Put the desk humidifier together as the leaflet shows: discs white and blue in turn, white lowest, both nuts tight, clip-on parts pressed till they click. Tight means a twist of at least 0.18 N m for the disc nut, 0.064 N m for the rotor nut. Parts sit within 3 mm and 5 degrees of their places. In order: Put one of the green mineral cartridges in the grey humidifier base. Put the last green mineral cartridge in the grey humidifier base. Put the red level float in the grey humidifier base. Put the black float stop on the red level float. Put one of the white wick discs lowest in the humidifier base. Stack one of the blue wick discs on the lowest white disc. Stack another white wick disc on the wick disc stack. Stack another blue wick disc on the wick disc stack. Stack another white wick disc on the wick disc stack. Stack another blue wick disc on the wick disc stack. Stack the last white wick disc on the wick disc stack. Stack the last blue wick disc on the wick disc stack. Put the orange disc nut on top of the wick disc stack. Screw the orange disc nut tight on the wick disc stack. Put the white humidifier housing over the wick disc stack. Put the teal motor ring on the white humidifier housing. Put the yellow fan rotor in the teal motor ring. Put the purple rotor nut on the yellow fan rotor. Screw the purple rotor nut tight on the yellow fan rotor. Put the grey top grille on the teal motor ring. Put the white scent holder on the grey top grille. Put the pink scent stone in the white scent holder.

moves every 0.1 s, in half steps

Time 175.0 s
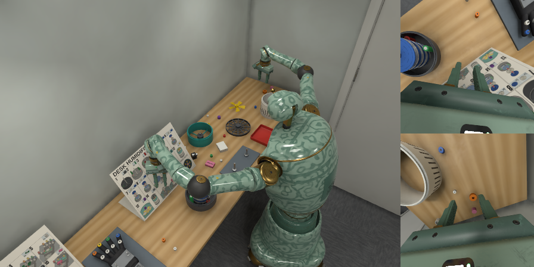C544 R592781666499600499431500572052e641735614 L438775448503594466400500491028e485730414

R543578565502474498500
R529580544502480498500
R516568523
R507552510502496500500
R502532502
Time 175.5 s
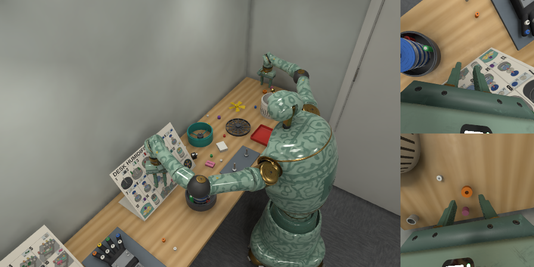C544 R599799677500600499421500561052e637743615 L438775448503594466400500491028e485730414

R500516500
R500508498
hold
R500500500
hold
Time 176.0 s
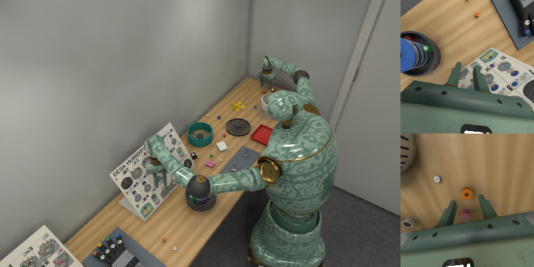C544 R599802677500600500421500561052e638744616 L438775448503594466400500491028e485730414

hold
hold
R498514496
R495532492
R496544494
